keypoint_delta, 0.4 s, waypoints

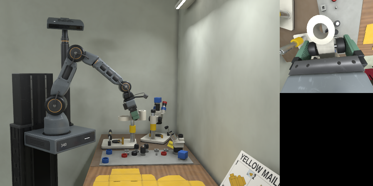R -26 272 1514, 34 94 2, 8 0 -100, 90. Base. Camera 1306, 0 9 100, 100 -1 0

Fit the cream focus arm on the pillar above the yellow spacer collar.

R445442625498500493501502513 B500500500
